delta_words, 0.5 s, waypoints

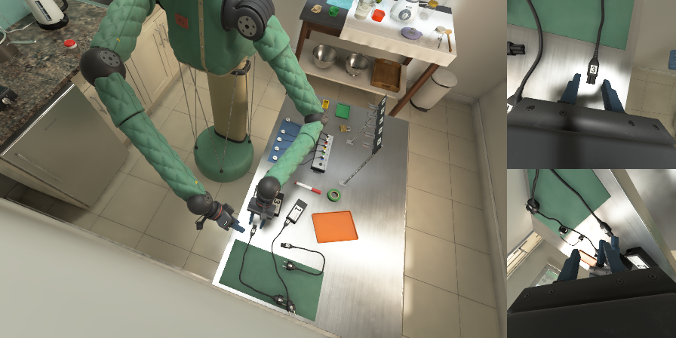R -6 921 226, 65 73 -21, -42 58 70, 44. L 69 1007 258, -18 87 -46, -93 0 36, 40. Camera 1041, 5 88 46, 100 -6 0

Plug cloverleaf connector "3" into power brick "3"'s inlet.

R right 0 L left 2 down 19 ccw 1
